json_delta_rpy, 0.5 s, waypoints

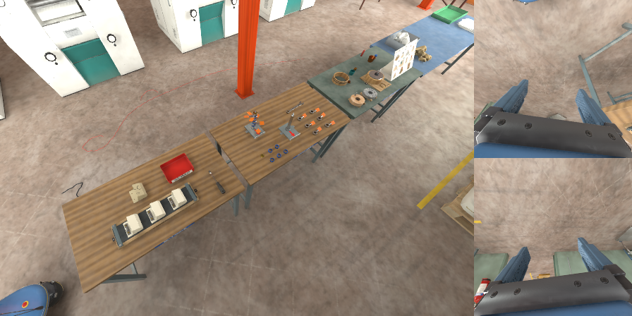R 500 -651 349, 32 -32 -89, 72 69 1, 94. L 421 59 148, 34 -15 -93, 42 91 0, 94. Base. Camera 1823 221 1446, 5 50 -87, 100 -9 1

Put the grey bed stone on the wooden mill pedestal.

{"right": {"position": {"x": 1.9, "y": -1.9, "z": -2.0}, "rotation": {"roll": 0.1, "pitch": 0.1, "yaw": 0.0}}, "left": {"position": {"x": 1.6, "y": -1.8, "z": -0.6}, "rotation": {"roll": 0.1, "pitch": 0.1, "yaw": 0.0}}, "base": {"forward": 32.6, "left": -52.5, "turn_left": 4.3}}
